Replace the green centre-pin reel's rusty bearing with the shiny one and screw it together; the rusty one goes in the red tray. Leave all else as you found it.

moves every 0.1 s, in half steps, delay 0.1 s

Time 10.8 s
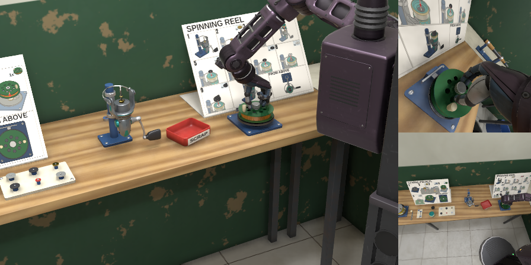C528 R540697659500600500585499553032t512517605i520561605m505561605r492534556l482533550e568608638

Rt500507500i500495500m500495500
hold
Rt500507500i500495500m500495500
Rt500505500i500495500m500495500
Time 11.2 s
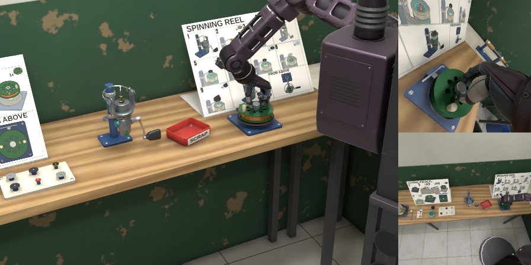C528 R540697659500600500585500553022t512522605i520557605m505557605r492534556l482533550e568608638

Rt500500499i500495500m500495500
Ri500500499m500495500
Rt501508498i500496499m500498499r500500499
Rt502522493i499491497m500493496r500500498l501500498
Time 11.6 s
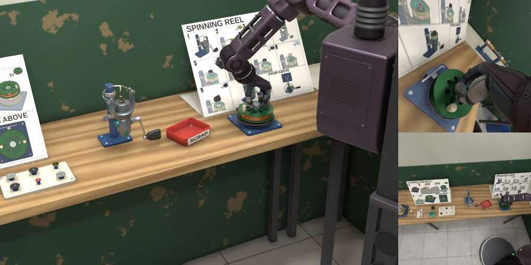C528 R540697659500600500585499553020t512522604i520556605m505553606r492534556l482533550e568608638

Rt504532487i498485495m499488494r500500497
Rt503526490i498487496m499490495l501500498
R501496498500480500500t503524491r500500497l501500498
R501496498500442500500t504524491
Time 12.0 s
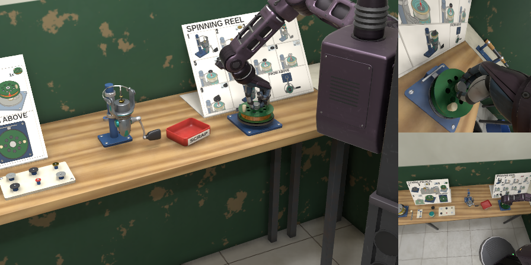C528 R540697659500600500584499554016t512525604i520555605m504552605r492534553l483533548e568608638

R501496498500410500500r500500498l500500498e543480521
R500496500500392500500t502526490i498485495r500500498l500500498e563486531
R498498499499386502500t499529488i498483494m501491496r500500498e584500538
R496498499499384502500t496531486i498480493m501491496r500500498l500500498e610520544
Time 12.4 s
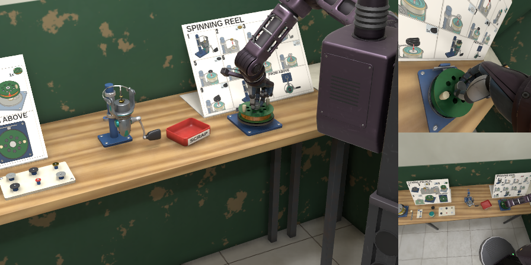C528 R540697659501600500536500593014t519526604i520556606m504549604r492533551l482533546e576605641

R496496500499384502500t493531485i497479492r500501498e633540544
R492496499499384502500t490529485i497477491m501491495l500501499e637552533
R492496499499382502500l500501499e640558519
R494498498501384503500i495480492m500487493r500501499e622548506
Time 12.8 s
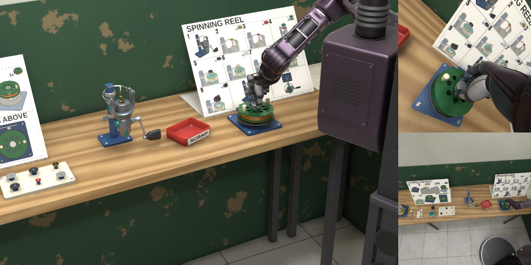C528 R540697659500600499448501586014t510527604i524553605m505554605r492534548l482534544e606614650

R499496497501390503500t504530485i494485494m499483492l500501499e593538497
R501498498500400500500
R501498498500412500500t510531486r499501499
R499498497499432502500e468444499
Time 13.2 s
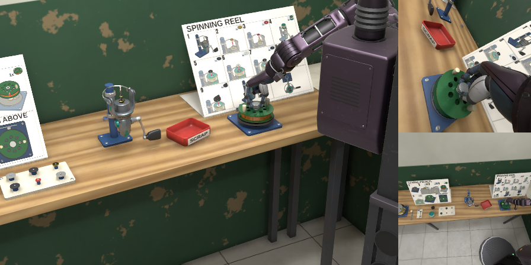C528 R540697659501600500407501537013t507527604i522552605m502554605r492535548l482535543e618618650

R498496499499454502500e468460499
R497496501502466501500
R496496499502470501500t508531485i496484494m503484492r500501500
R497496497500470500500
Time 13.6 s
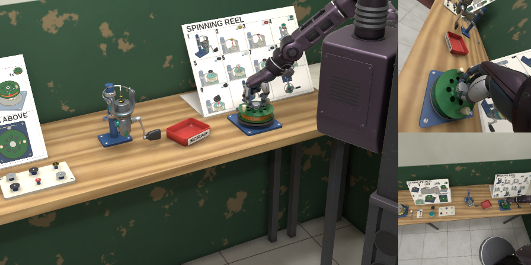C528 R540697659500600500400500505014t511526604i522553605m502552604r491536547l482535543e613610650

R497496497500468500500
R498496493500468500500t504532484i495482492m500486493
R498498493501458498500
R498498493501430498500
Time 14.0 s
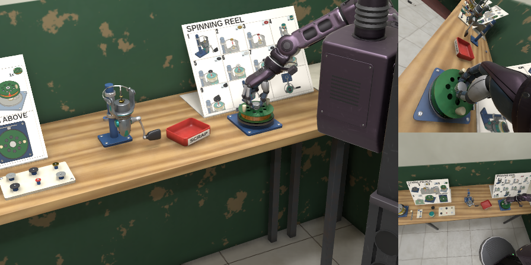C528 R540697660500600500402500479015t512525605i522553605m505552604r491536547l482535543e617621650

R500498494500406500500e456544503
R500498494498392499500
R500496494498390499500
R500496494498404499500
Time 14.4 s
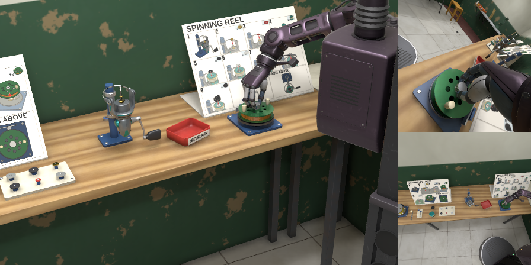C528 R540697660500600500431500427015t512526604i522553605m505553605r491536547l482535543e610627650

R501496492498422499500e423508490
R501498492501436498500t505533484e427488489
R500496494501460498500e450484492
R502496494501484498500
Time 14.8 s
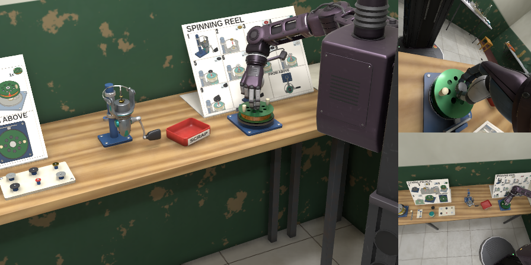C528 R539697659499600499477499403015t512525605i522553605m505552604r491536547l482535543e594629649

hold
hold
R502496494501512498500t503526490i496486495m499490496
R502496494501528498500t501509498i498495499m500496499
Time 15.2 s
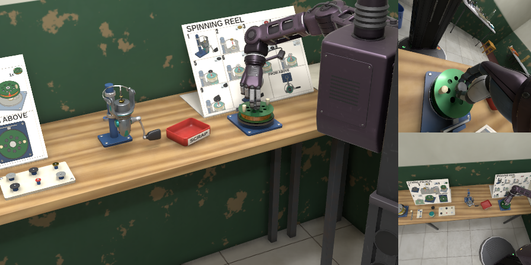C528 R539697659499600499479499402015t513525605i522553605m505552604r491536547l482535543e591628648

R502496494501556498500t500499500i500501500m500501500
R502498494499580497500t500497500i500503500m501503500
R504498495498600499500t501496500i500505500m501505500
R504498495500608500500t501496499i499505500m500506500r500498502l500500502
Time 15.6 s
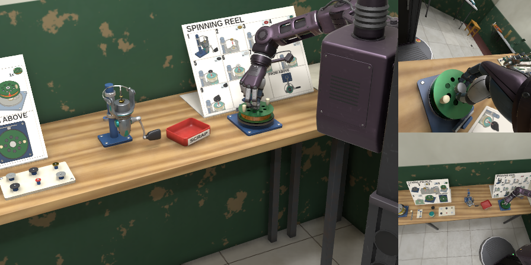C528 R539697659500600500440500420021t512521605i522556605m505555605r491536547l482535543e601627650

R504498495500606500500i499502500r500499502l500499503e575462501
R500500496500600500500t500500499i499500500r500498505l500498505
R500500496499580502500t500501500i499499500m500499500r500500504l500499503
R498498495499554502500m500499500r500500502l500500503
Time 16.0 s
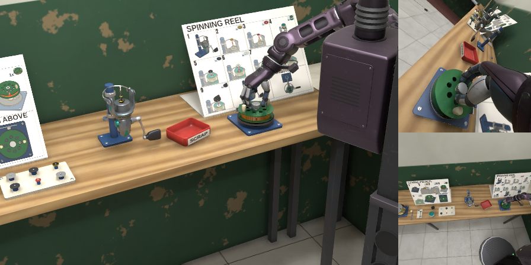C528 R540697659501600500402501480028t513519604i521559605m505560605r491534551l482533547e615619650

R501498498500538500500r500500502l501500501e477452498
R501498498500532500500l501500501e484470498
R501498496500530500500r500500502l501500501e503490499
R500500494498530499500l500500501
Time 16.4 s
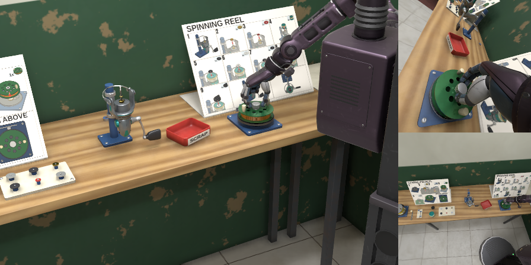C528 R540697659500600500400500507026t513519604i520558605m505559605r492534554l482533549e613610650

R499498497500532500500r500500501l500500501
R499500497500546500500
R500500500500570500500r500499501
R500498500502592501500
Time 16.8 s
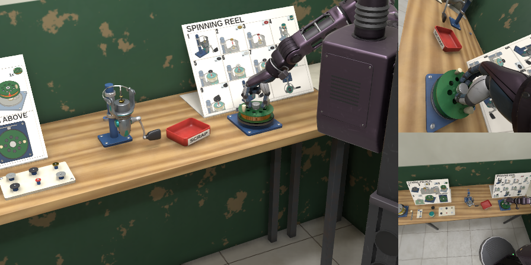C528 R540697658500600499406501535027t513519604i520558605m505559605r492534555l482533550e618616650

R497496501504604501500
R496498499502610501500
R499500497500612500500e424514503
R500502496501612498500e399486500
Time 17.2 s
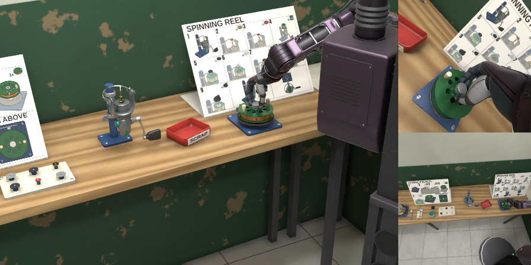C528 R540697659499600500454500589027t513519604i520558605m505559605r492534555l482533550e614625650

R498500495501612498500
R499498497501612498500
R500496500501614496500e360424462
R502494501501612496500e382446457
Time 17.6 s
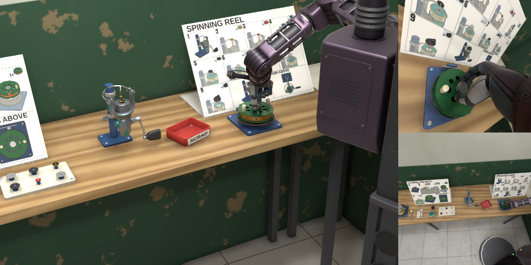C528 R540697659499600500530500595027t513519604i520559605m505559605r492534555l482533550e592618649

R500494500501606498500e407470458
R498496499500588500500e434488466
R498496499500552500500
R499496497
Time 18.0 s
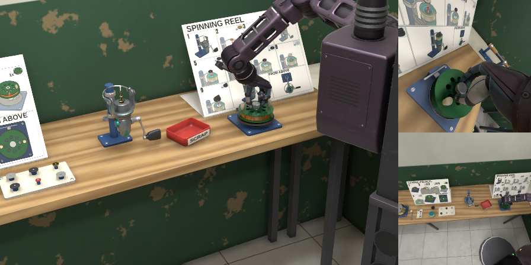C528 R540697659500600501583500555026t513519604i520558605m505558605r492534555l482533550e572611641

hold
hold
Rt500502500i500497500m500499501
Rt500505500i500495500m500496500
Ri500495500m500495500
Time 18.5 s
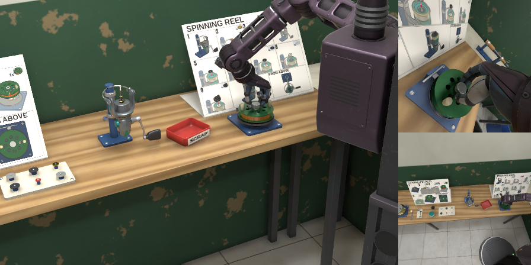C528 R540697659500600500585500553026t513520604i520558605m505558605r492534555l482533550e571611640

Rt500504500i500499500m500495500
Rt500504499i499496499m500498499
Rt501513496i499492497m500495497r500500498l500500498
Rt501515495i498490497m500493497l501500498
R501498498500472500500t501515495r500500497e503482499
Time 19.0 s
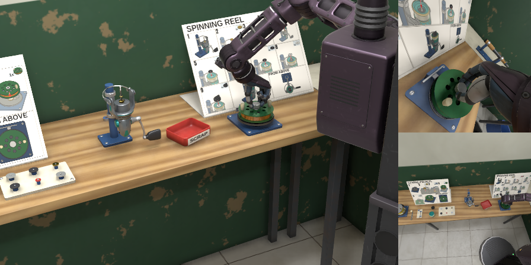C528 R540697659500600500585500553018t513524604i520555605m505555605r492534554l482533549e571611640

R501498498500436500500t501514496l501500498
R501498498500406500500t501515496m499493498r500500498
R501498498500392500500t501517494i499490497m499492497r500500498l500500498
R501498496500386500500t502520493i499489497m500491496r500500498l500500498e582494533
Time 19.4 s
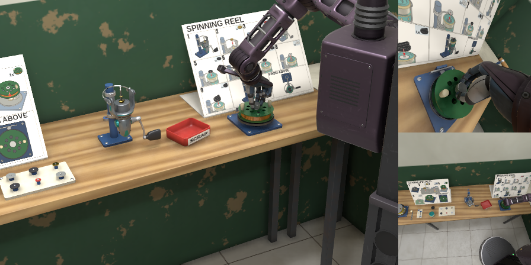C528 R540697659500600500550500586018t513524604i519554605m505554605r492533552l483533547e574606641

R500500496498386499500t502521492m500491496r500500498e615526546
R500498496499384502500i498488496r500500498l500501498e641546545
R500498496499384502500t501520493r500501498e644558531
R500498496499384502500e639560517
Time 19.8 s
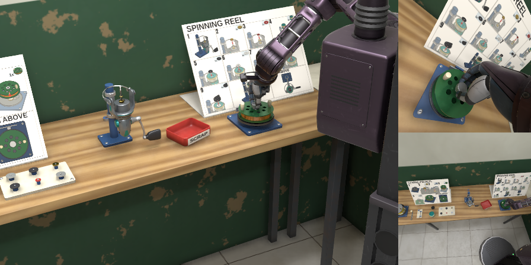C528 R540697659500600500472500596017t513525604i520555605m504554605r492533549l482534544e594609648

R499498497499386502500e616550504
R499498497499392502500e582530497
R500498496499404502500m501490496r500501499l500501499
R500500494499416502500
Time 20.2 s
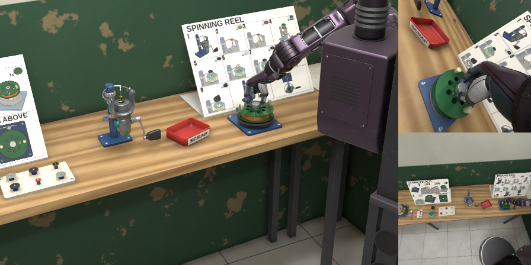C528 R540697659500600500413501549017t512525604i520554605m504555605r492534548l482534544e617618650

R500498496499436502500e468448499
R499498497500458500500e468464499
R498498499500470500500t506520493m500489496r499501499
R499498497500470500500
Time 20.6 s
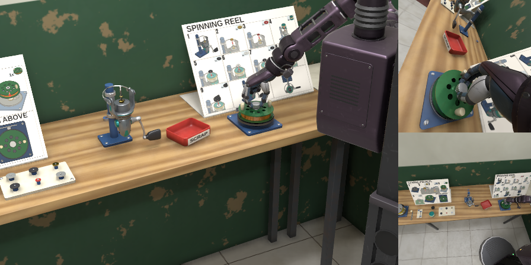C528 R540697659500600500400500509017t511524604i520553605m505555605r492535547l482535543e614610650

R499498497500470500500
R501498496498470499500
R500498496498470499500
R500498496501450498500
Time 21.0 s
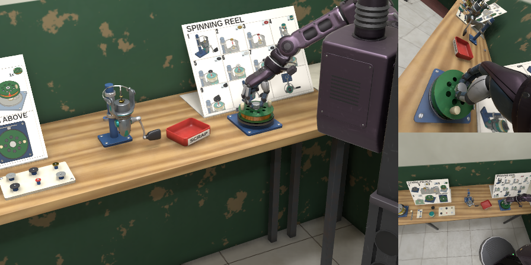C528 R540697659500600500401499488017t514524604i520553605m505554605r491536547l482535543e617618650

R501498496501422498500t500522492i499490497
R501498496500400500500e448538502
R500498496499390502500
R500498496499396502500
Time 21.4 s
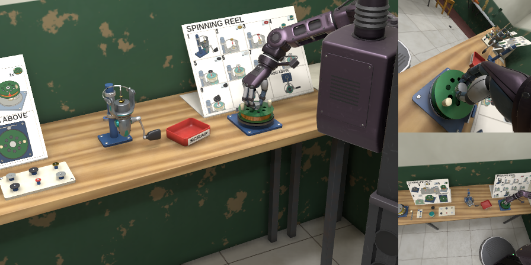C528 R540697659500600500423500436017t514524604i520553605m505554605r491536547l482535543e613626650

R500498496500414500500
R500498496501428498500e424508490
R500498496503442499500e431486491
R500498496503468499500
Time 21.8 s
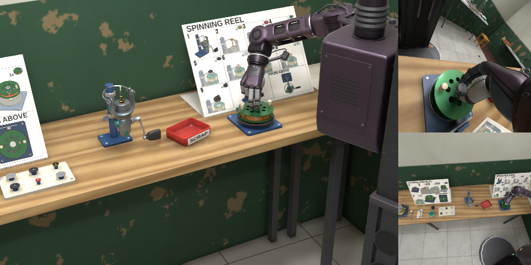C528 R540697659499600499471498404017t514524604i520553605m505554605r491536547l482535543e597630649

hold
hold
R501498498501512498500t500519494i498493498m499493497
R501498498501528498500t500508498i499497499m500497499
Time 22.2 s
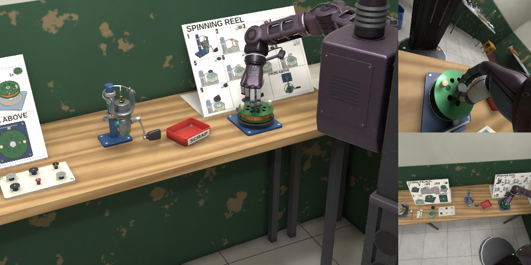C528 R540697659500600499477499403017t514524604i520553605m505554605r491536547l482535543e592628648

R501498496503556499500t500499500i500501500m500501500e553482512
R501500498503582499500t501497500i500503500m501502500
R501498498500600500500t501497500i500504500m500504500
R501498498500606500500
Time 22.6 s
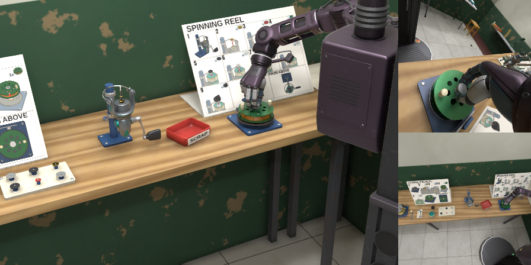C528 R540697659500600499433500426023t513520605i520556605m506556605r491536547l482535543e605625650

R501498498502608501500m500501500
R501498498502600501500i500501500r500500501l500500501
R499498497501580503500r500500502l500500502
R499498497499554502500t499500500m500501500r500500503
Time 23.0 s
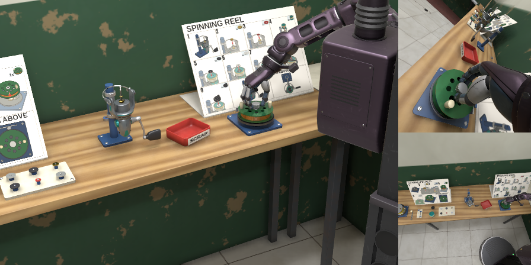C528 R540697659501600500402501480025t514519605i520557605m506557605r491536547l481535543e615619650

R501498498500536500500r500500501e480450497
R501498498500532500500r500500501e488470498
R500498496500530500500r500499501l500499501e503492499
R500500496500530500500
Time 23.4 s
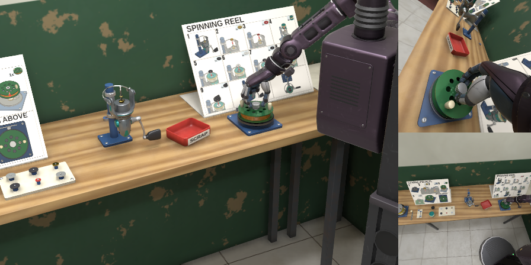C528 R540697659500600500400500507026t513519605i520558605m506558605r491535550l481535545e613610650

R499500497500532500500
R499500497500546500500
R501500498500570500500l501500500
R500498500502592501500r500500502l501499502
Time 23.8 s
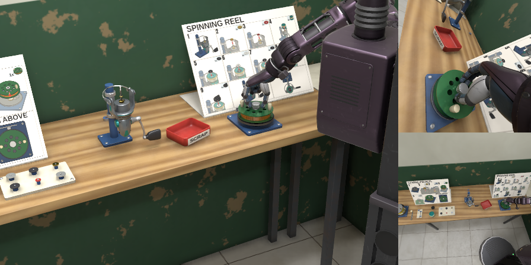C528 R540697659500600499406501535026t513519605i520558605m506558605r491535550l481534546e618616650

R497496501502606501500i500501500
R498498499502610501500
R498500499502612501500r500500501l500500501e424516503
R499502497500612500500t500501500r500500502l500500501e397486499
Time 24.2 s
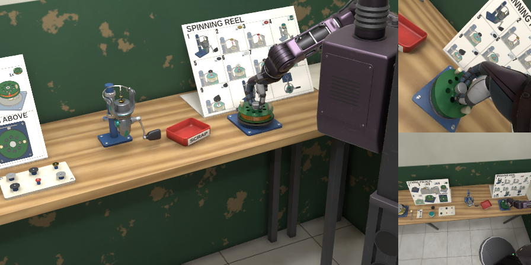C528 R540697659499600500454500589027t513519605i520558605m506559605r491534552l482533547e614625650

R498502495499612497500r500499502l500500501
R499498497500614496500r500500502l500500501
R500496500501612496500e362426463
R500494500503612497500r500500501l501500501e382440455
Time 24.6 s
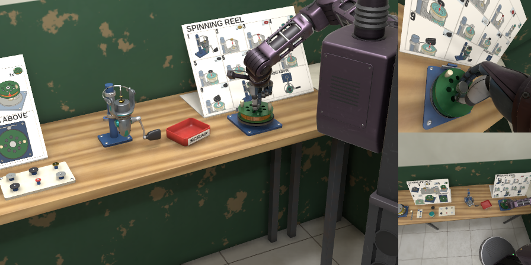C528 R540697659499600499530501595026t513520605i520559605m506559605r491534555l482533549e592618649

R500494500501606498500e407470458
R498496499500588500500e434488466
R498496499500552500500
hold
